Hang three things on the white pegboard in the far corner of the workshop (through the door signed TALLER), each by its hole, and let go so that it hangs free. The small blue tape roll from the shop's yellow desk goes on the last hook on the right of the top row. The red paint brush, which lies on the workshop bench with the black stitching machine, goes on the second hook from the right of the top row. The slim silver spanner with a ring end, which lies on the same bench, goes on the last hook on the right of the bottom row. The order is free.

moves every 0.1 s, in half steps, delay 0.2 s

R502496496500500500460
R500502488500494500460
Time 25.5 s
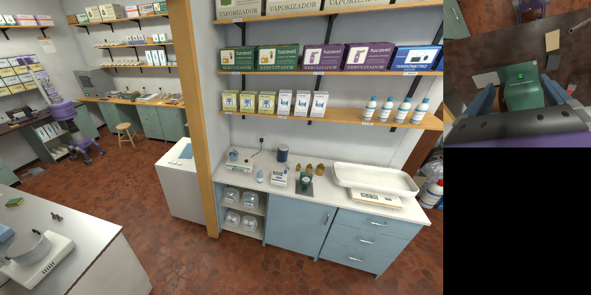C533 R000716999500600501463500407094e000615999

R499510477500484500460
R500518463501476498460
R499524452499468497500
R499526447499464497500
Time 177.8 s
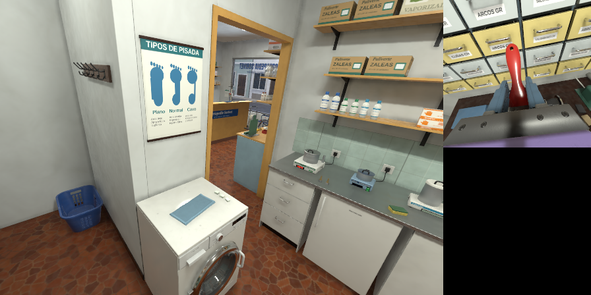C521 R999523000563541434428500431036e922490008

R494458499e503462505
R496466500e503464505
R496476500e505476504
hold
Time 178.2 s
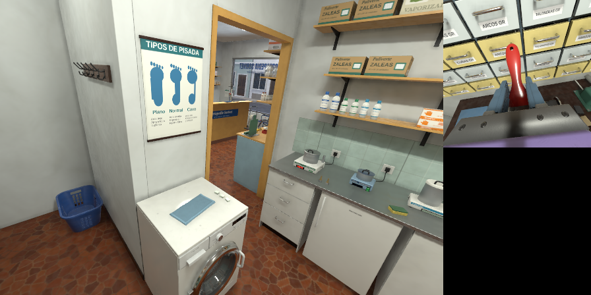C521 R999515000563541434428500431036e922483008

R496494500
hold
hold
hold
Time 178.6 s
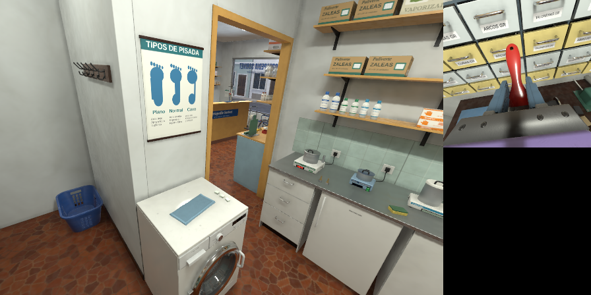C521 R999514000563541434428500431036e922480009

B500501500
B500504500
B501508500
B501512500
B501516500
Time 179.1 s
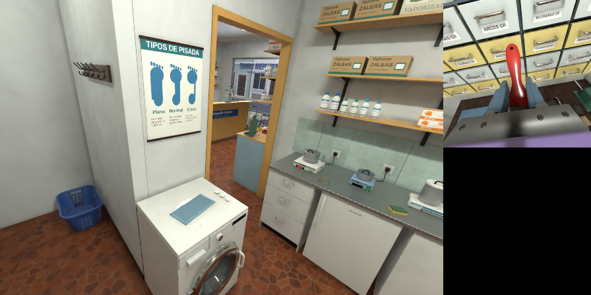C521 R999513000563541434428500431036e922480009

B502521500
B503525500
B503528501
B503532501
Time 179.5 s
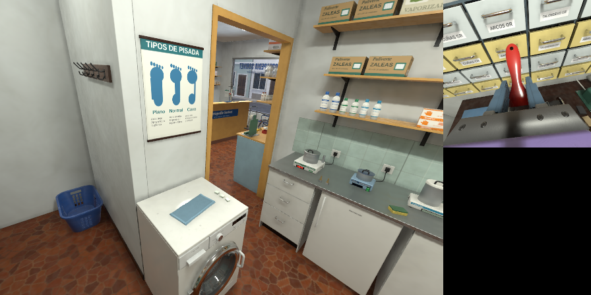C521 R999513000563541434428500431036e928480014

B503536500
B503540500
B504543501
B505546501
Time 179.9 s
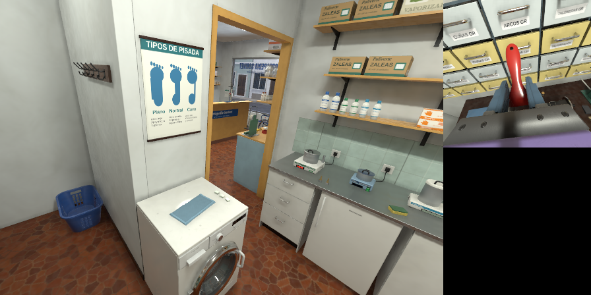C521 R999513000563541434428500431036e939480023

B505549500
B505552500
B505556501
B505558501
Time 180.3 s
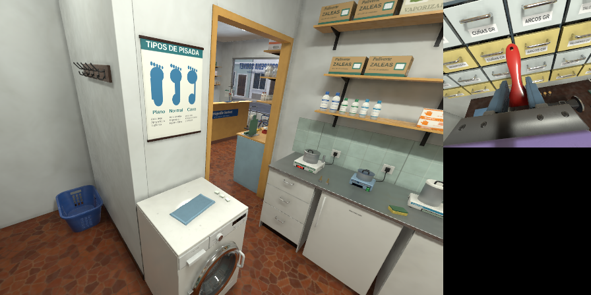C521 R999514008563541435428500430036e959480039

B505560500
B506562500
B506564501
B506566501
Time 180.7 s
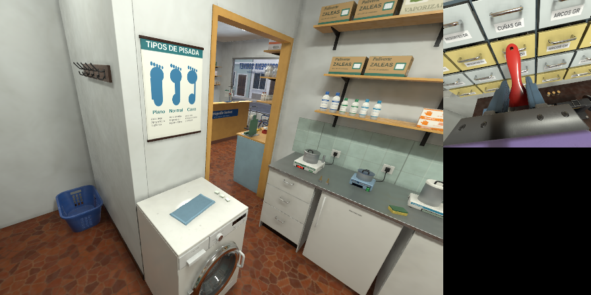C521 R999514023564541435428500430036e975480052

B506568501
B506569501
B507570501
B507571501
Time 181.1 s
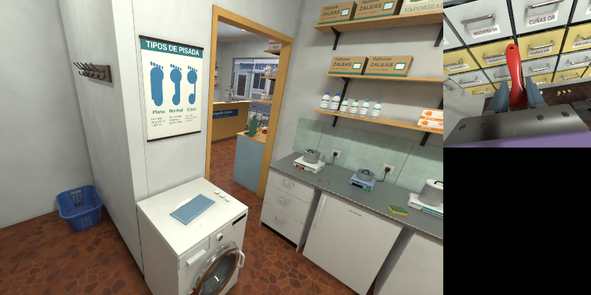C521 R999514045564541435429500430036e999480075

B507572501
B506572500
B506572500
B507572501
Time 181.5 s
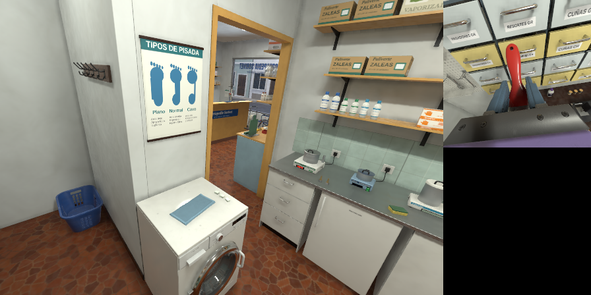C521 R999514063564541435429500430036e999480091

B507570501
B507571501
B506571501
B506569501
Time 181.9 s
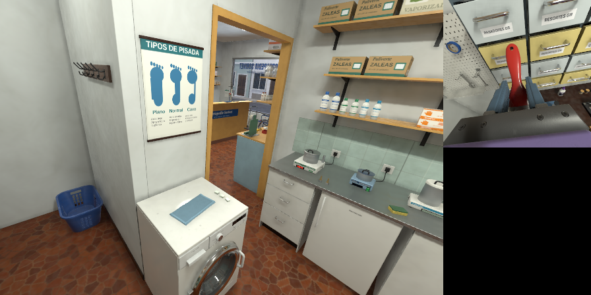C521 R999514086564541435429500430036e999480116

B506568500
B506565500
B506563501
B506561501
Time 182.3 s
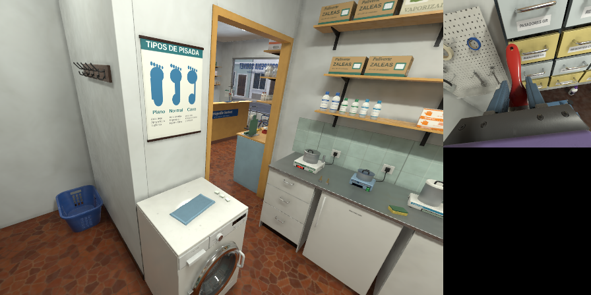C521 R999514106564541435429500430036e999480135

B506560501
B505557501
B505554500
B505551500
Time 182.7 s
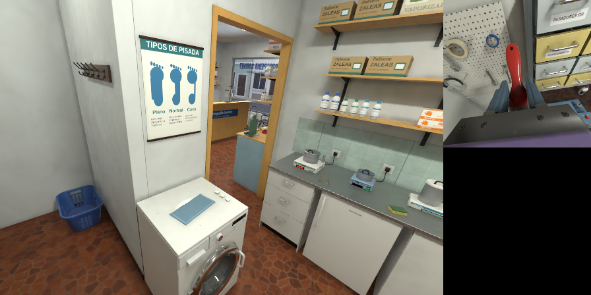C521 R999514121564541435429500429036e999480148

B504548501
B504544501
B504541500
B504537500
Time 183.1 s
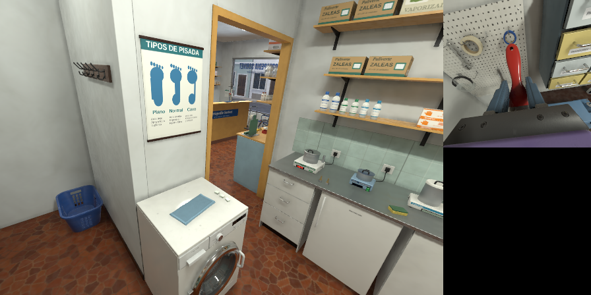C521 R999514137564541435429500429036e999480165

B503534500
B503530501
B502526501
B502522500
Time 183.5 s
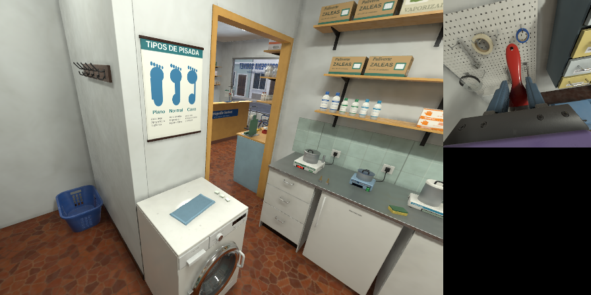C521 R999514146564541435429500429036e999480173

B501518500
B501514500
B501510500
B501505500
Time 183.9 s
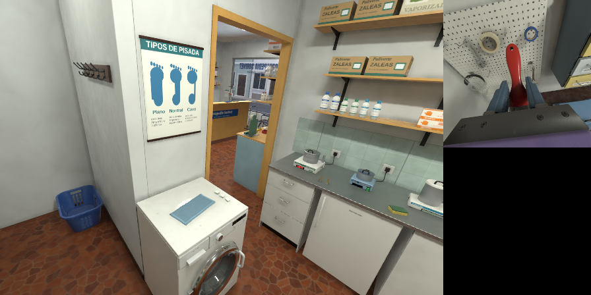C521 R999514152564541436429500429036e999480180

hold
hold
hold
hold
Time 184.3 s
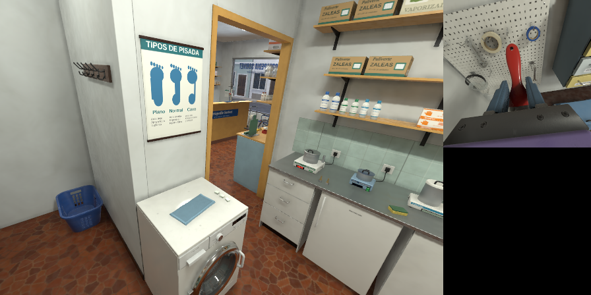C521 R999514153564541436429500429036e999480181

hold
R521498488
R542496468
R564498451
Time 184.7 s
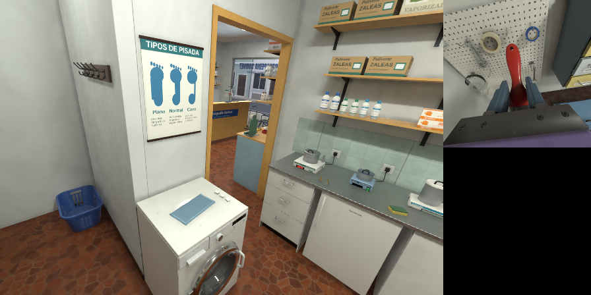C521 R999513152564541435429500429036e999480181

R575498442
R580498439
R579496437
R578496440
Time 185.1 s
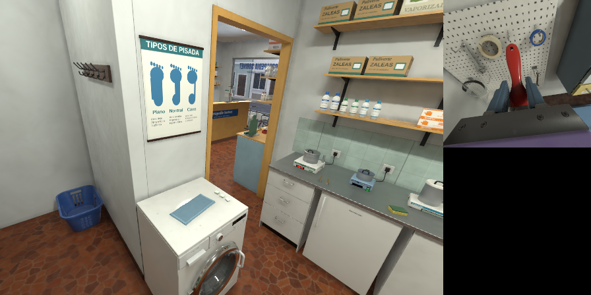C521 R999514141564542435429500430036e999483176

R577496438500498496500
R573500443
R563502446
R539508463
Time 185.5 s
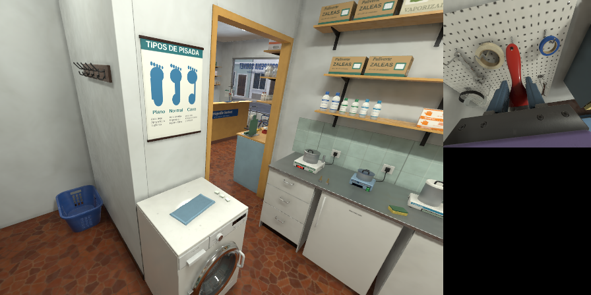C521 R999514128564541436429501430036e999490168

R517512481
R500504493
R495500496
R496498498
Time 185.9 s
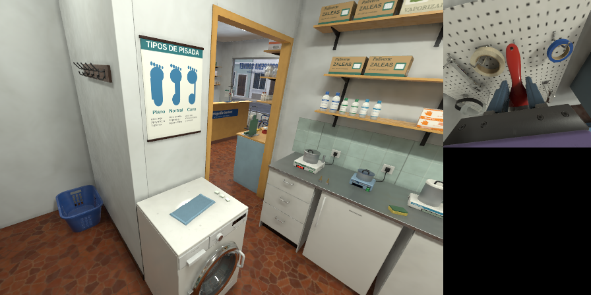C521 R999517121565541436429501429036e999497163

hold
hold
hold
hold
hold
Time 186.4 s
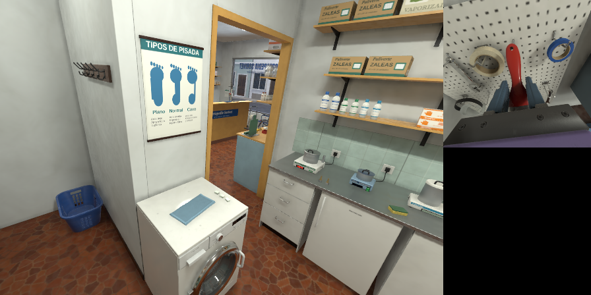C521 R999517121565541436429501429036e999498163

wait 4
R494496497
R491498493
R491498493498500501500
hold
hold
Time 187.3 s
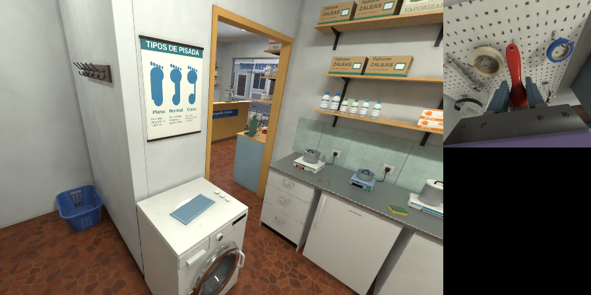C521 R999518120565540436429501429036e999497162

hold
R499504498
R501510497502500499500
R501510497503500501500
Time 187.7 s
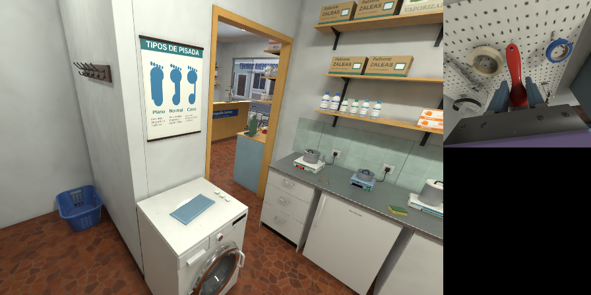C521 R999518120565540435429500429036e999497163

R500506496
R500504496
R498504497501500502500
R496502498
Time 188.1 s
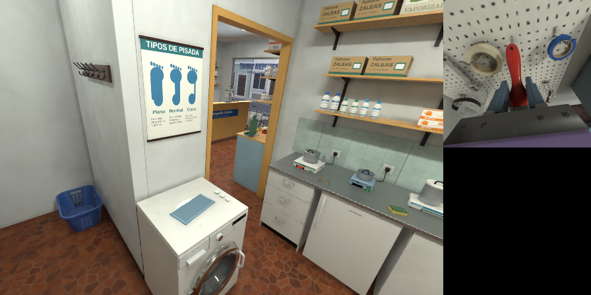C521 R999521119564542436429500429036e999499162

hold
hold
R497498499499500498500
R499502498498500497500
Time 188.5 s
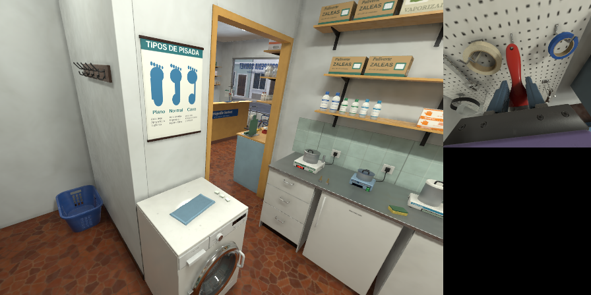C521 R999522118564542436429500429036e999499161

R498504497498500497500
R498506497498500497500
R498508497495500496500
R499506494495500496500
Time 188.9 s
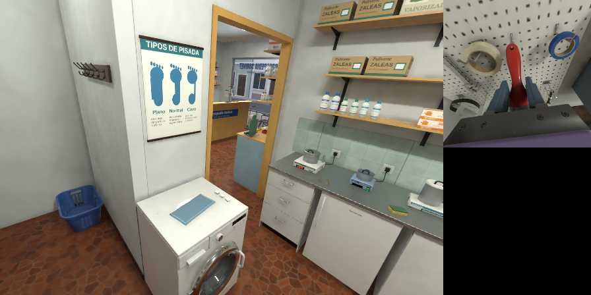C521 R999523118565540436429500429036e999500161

R499502494494500494500
R500500496493500492500
R500500496493500492500
R500502493493500492500
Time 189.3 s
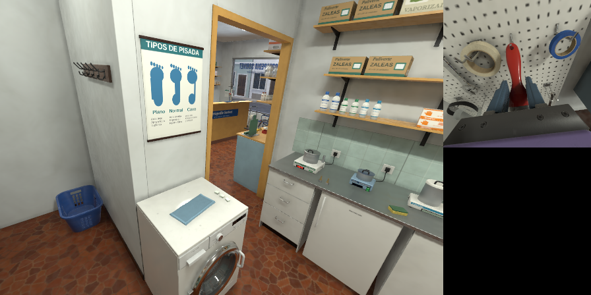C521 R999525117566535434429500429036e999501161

R500502493492500491500
R500500493492500491500
R501500495491500493500
R501502495491500493500
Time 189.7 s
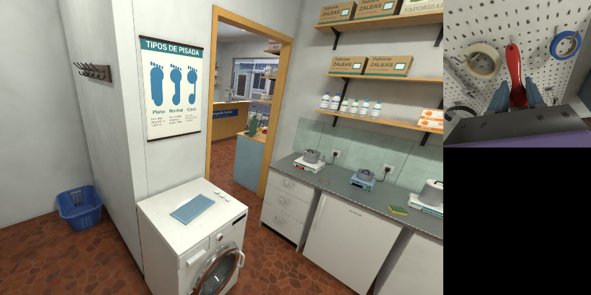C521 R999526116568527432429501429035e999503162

R503502494492500491500
R500500493492500491500
R500498496492500491500
R500498496492500491500
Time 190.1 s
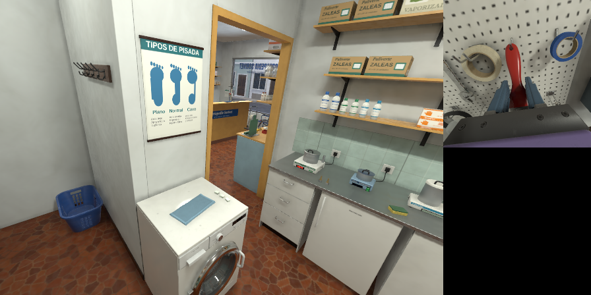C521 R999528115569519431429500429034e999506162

R499500494490500492500
R500502493491500493500
R499502494493500492500
R500500496492500491500
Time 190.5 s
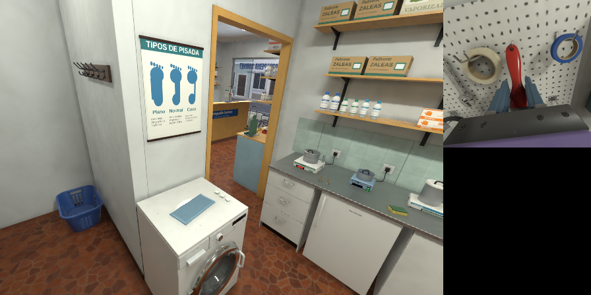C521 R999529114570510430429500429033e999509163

R499500494492500491500
R501500495491500493500
R501498495491500493500
R501498495492500491500
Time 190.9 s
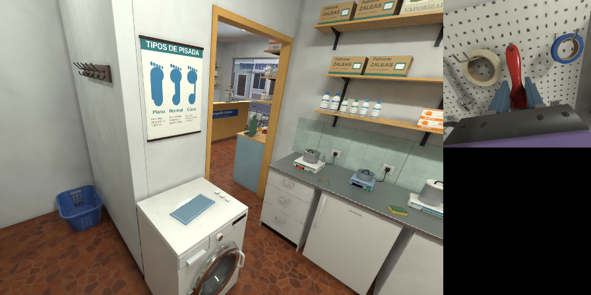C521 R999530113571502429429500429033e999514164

R500498493492500491500
R501498495492498491500
R501498495493500492500
R501500495491500493500e520516495
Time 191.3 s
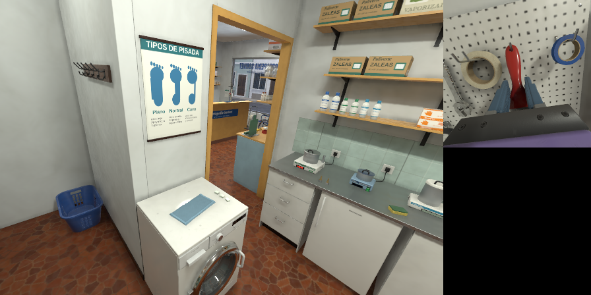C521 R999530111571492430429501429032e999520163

R501500495491500493500
R501500495493500492500
R500498493492500491500
R499498494490500492500
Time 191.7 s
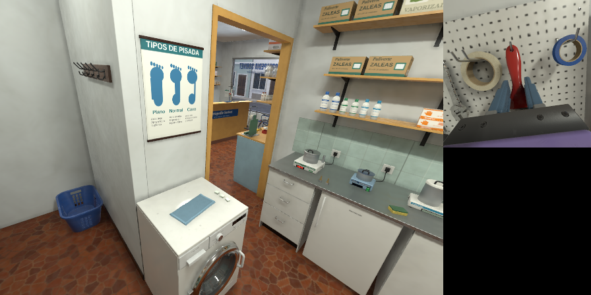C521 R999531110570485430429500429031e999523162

R501498497490500492500
R501498495492500491500
R503500494492500491500
R505498492490500492500
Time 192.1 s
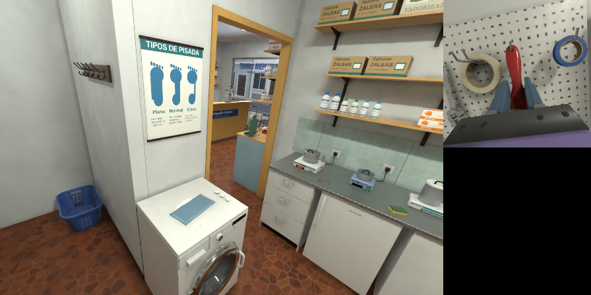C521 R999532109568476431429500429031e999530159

R507498489489500490500
R509498488491498489500
R509500488489498490500
R508498486489500490500
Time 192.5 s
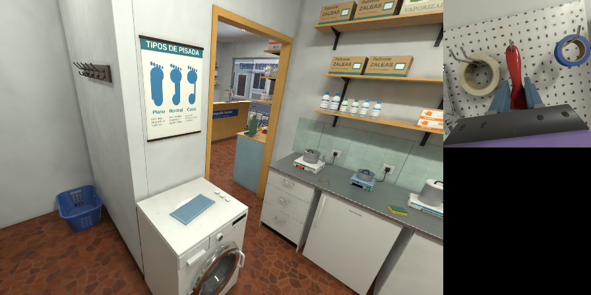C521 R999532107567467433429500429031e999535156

R509498488490500492500
R509498488490500492500
R506498490492498491500
R502498492494498494500
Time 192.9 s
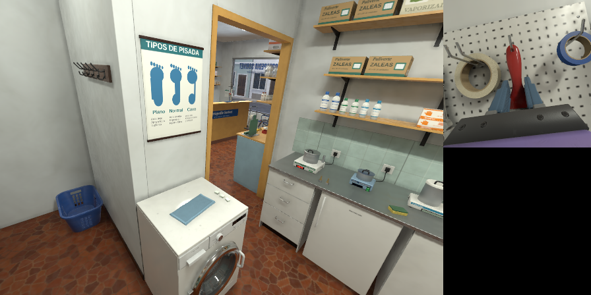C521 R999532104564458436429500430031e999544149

R498498497
hold
hold
R496500500502500499517
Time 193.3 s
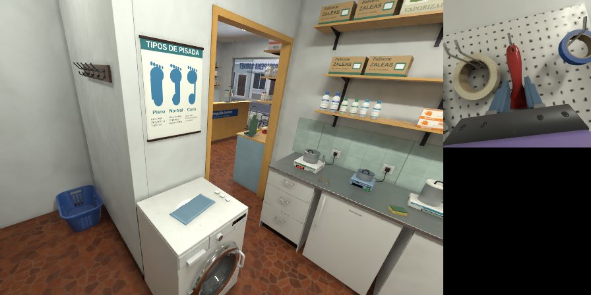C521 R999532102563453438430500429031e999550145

hold
R495498499500500500500
hold
hold
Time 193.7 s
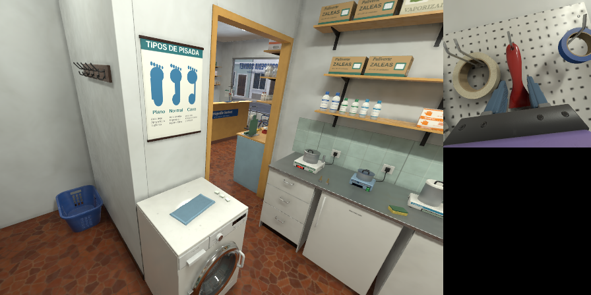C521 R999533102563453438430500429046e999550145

R496496500
R491496505
R484496512
R472496523
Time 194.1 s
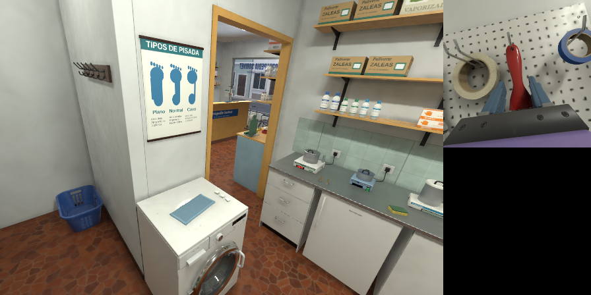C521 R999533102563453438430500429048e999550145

R464496533
R455492543503500501500
R448496554505500504500
R441498558510502508500
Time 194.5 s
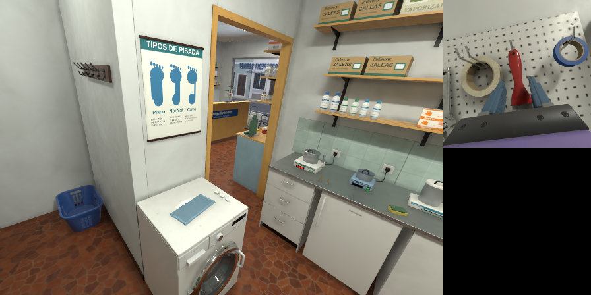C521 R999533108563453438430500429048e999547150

R438502560516502516500
R434500562523500519500
R434500562525500522500
R439502554524502521500
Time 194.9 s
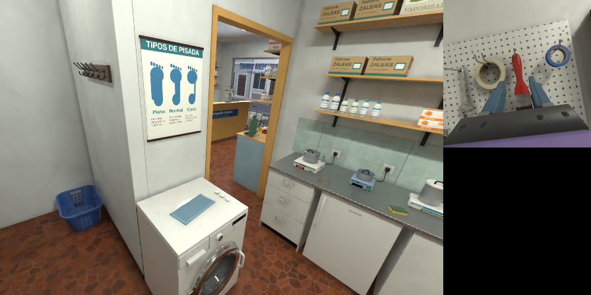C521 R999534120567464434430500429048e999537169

R452506545520502518500
R470504532514502512500
R485502514
Re506488499
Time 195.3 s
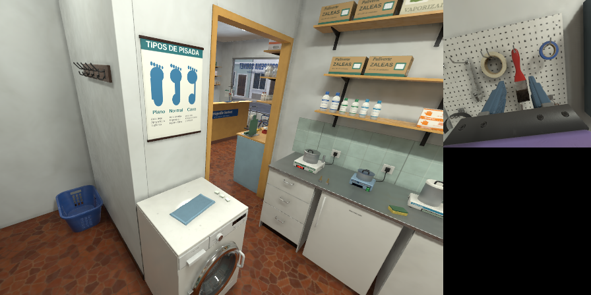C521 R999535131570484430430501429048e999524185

hold
hold
hold
hold
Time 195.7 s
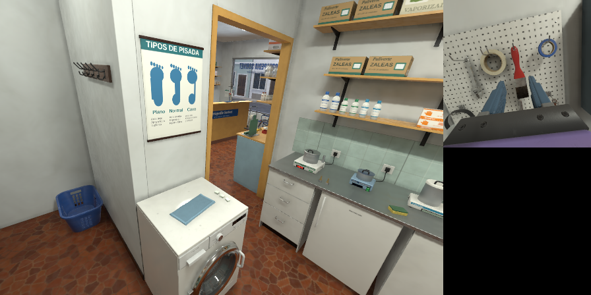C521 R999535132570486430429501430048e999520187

hold
hold
hold
hold
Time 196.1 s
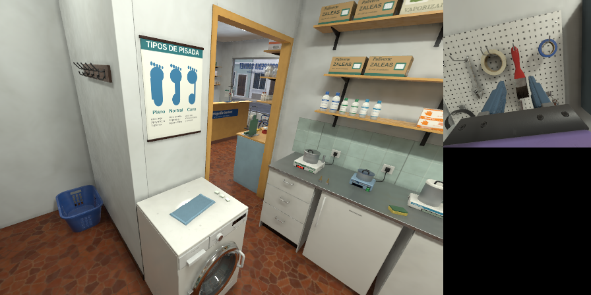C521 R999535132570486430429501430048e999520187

hold
hold
hold
hold
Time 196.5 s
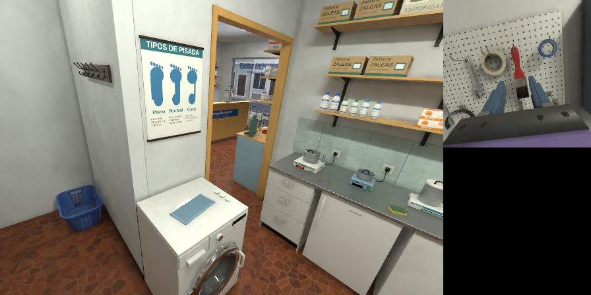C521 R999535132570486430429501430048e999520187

done
